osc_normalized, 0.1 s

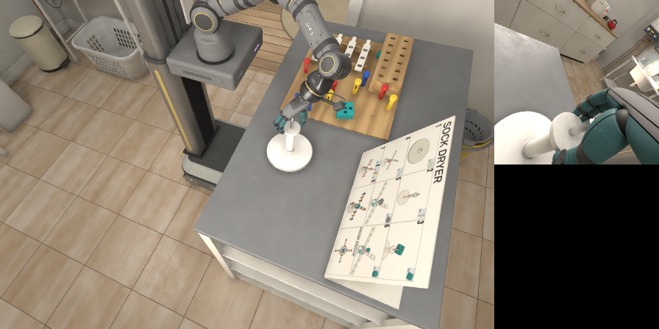R 452 -266 990, 0 -1 -100, -77 -64 0, 46, tips 11 9 105, 18 68 105, 3 67 106. Base. Camera 595 -787 1717, -26 43 -87, 91 40 -7

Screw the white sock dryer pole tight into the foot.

[0.000, 0.000, 0.000, -0.001, -0.002, 0.131, -0.18, 0.000, 0.000, 0.000, -0.002, 0.007, 0.001, -0.001, 0.009, 0.001, 0.000, 0.000, 0.000]
